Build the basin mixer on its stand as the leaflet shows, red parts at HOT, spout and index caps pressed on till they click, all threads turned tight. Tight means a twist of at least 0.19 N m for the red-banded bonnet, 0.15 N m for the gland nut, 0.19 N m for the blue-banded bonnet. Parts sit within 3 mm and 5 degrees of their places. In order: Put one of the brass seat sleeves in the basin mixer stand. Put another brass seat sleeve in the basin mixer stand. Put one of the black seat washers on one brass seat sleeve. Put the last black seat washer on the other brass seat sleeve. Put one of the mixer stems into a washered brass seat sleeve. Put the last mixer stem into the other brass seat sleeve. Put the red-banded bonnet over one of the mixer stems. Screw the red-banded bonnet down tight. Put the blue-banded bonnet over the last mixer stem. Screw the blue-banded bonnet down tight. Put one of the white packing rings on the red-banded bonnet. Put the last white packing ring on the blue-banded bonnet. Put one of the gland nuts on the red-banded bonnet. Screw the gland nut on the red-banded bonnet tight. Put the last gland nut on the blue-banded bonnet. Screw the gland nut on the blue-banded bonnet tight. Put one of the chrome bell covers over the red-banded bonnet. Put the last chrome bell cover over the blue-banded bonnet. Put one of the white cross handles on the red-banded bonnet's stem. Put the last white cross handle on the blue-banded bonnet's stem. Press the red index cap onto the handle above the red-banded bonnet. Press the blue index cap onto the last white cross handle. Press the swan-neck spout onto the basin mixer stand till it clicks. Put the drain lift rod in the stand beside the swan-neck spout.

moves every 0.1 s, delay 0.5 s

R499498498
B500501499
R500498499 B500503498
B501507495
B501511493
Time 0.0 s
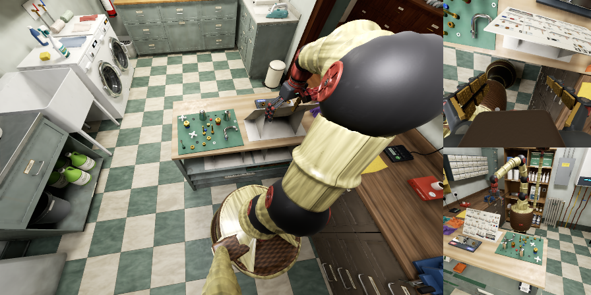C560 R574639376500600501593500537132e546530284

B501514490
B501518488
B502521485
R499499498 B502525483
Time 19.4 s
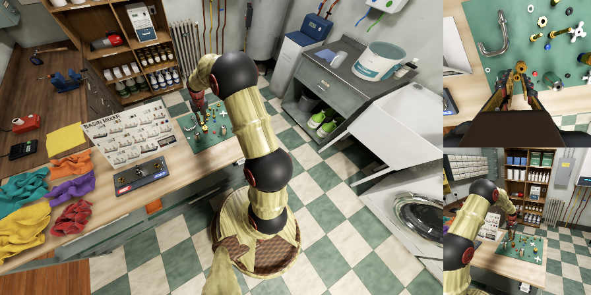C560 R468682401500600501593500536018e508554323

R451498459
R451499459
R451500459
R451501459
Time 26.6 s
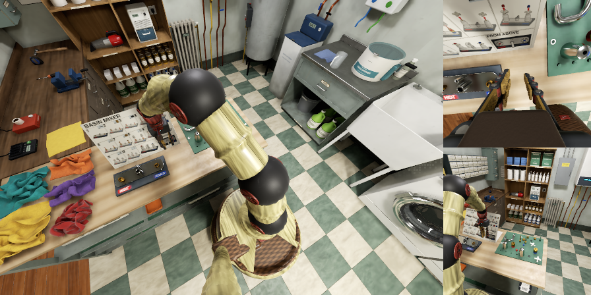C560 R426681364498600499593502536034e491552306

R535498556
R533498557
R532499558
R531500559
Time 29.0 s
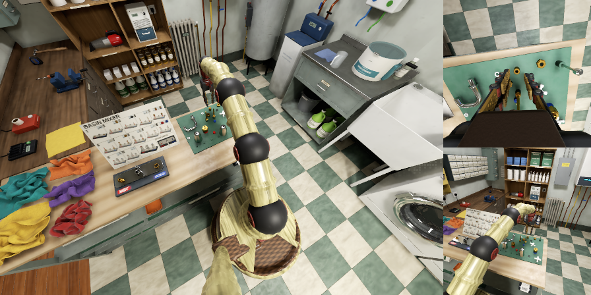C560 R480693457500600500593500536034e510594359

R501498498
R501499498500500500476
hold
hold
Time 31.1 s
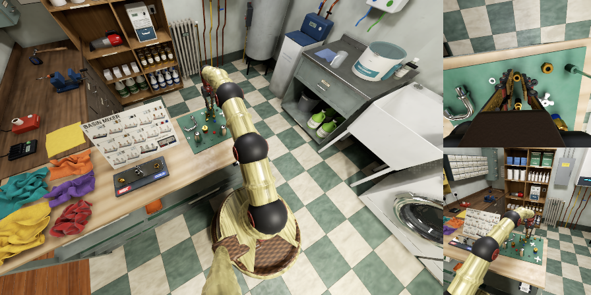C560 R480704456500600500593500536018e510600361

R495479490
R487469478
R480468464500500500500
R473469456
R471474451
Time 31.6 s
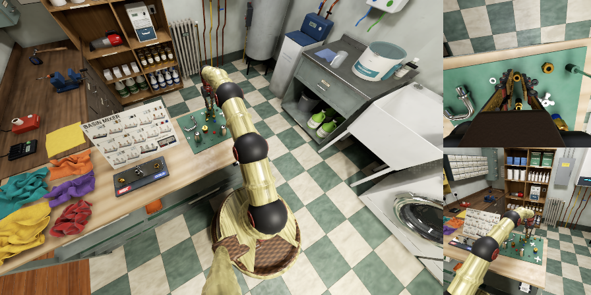C560 R480704456500600500593500536018e509600361

R470479450
R470482450
R469484450
R469485449
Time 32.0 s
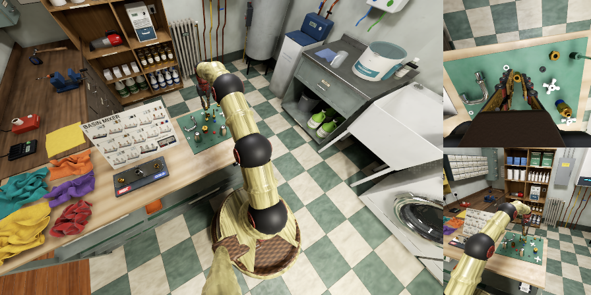C560 R471691442499600501593500536018e506582350

R469486448
R469488448
R469490448
R469491449
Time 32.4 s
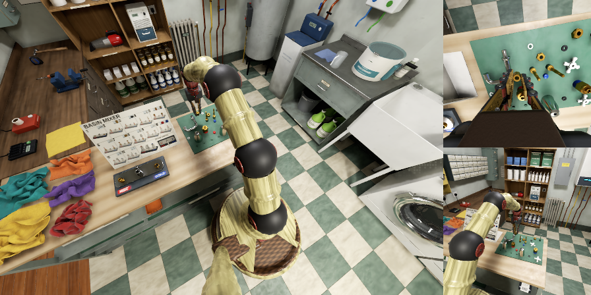C560 R459684424500600501593500536018e503571340

R469493449
R469494448
R469495447
R469497448
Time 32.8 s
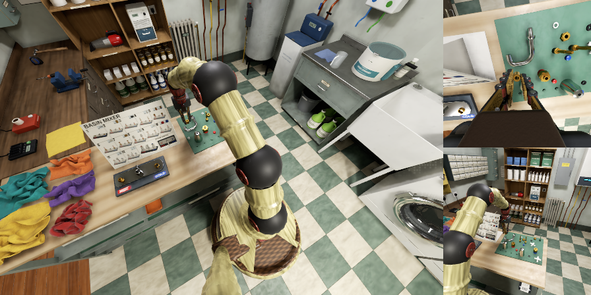C560 R445679402500600501593500536018e498561326

R469500448
R469502448
R469505449
R471509450
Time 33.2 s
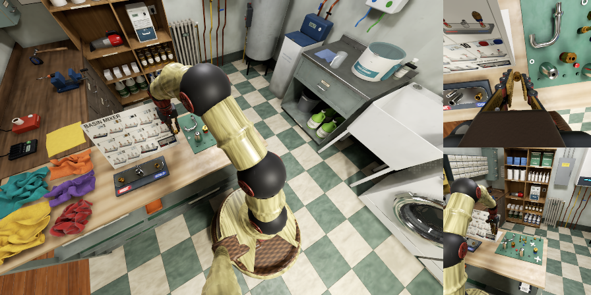C560 R431677380500600501593500536018e494555314

R474516454
R478520461
R486519475
R493514488500500501500
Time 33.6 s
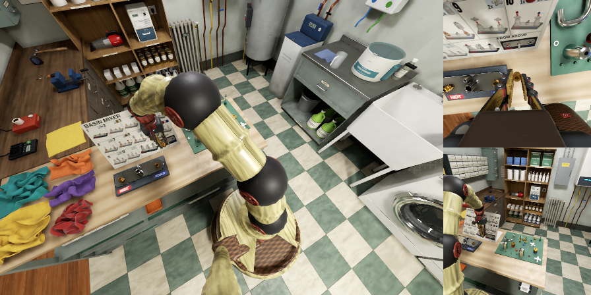C560 R417678357500600501593500536018e489553304

R499507496
hold
hold
hold
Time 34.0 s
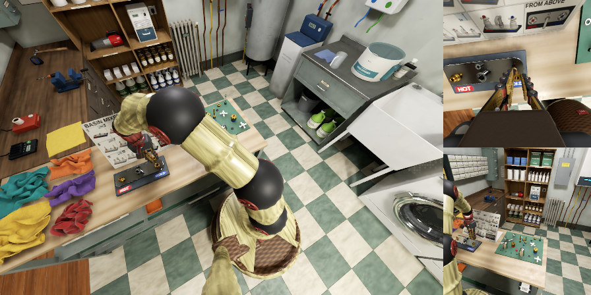C560 R406686339500600500593500537018e481555297

R501506499
R502514500
R502515500
R501510500500500500500
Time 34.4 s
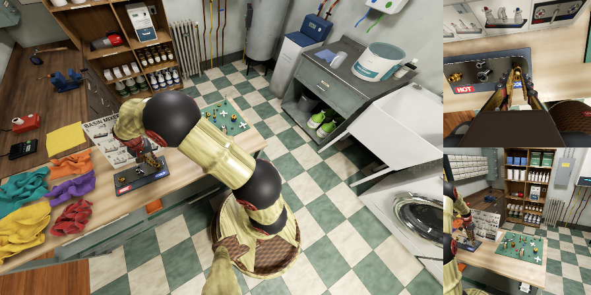C560 R404689338499600500593501536018e479557297

R502507499
R502506499
R502506499
R501505500
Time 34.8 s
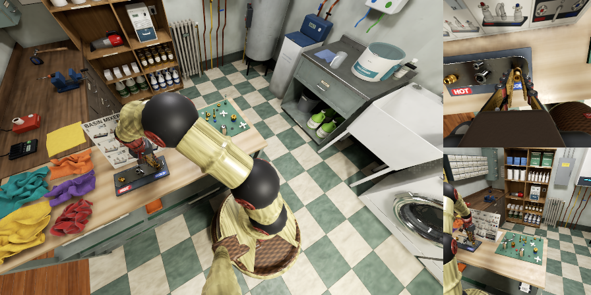C560 R405693338500600500593500536018e478559298

R501502500
R501499499
hold
hold
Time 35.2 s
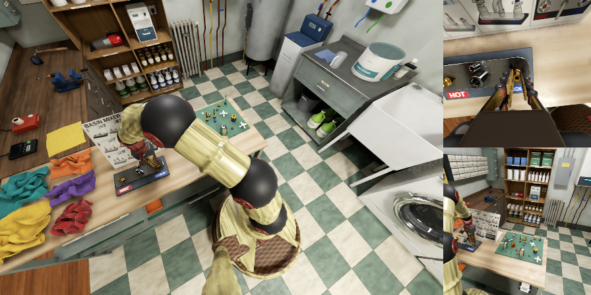C560 R405697338500600500593500536018e476561298

R501499499500500500513
hold
hold
hold
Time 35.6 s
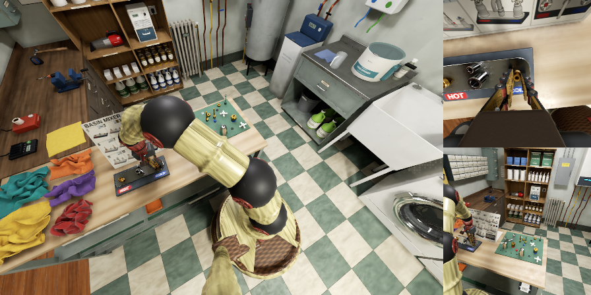C560 R404699338500600500593500536018e475562299

R501498500
hold
hold
hold
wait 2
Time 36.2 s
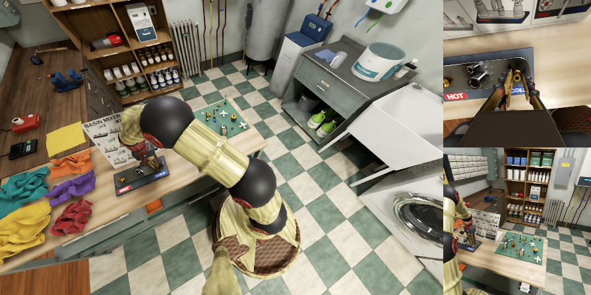C560 R404699338500600500593500536027e475562299

hold
hold
R502498500
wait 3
R502487500
R505476502
R514470508
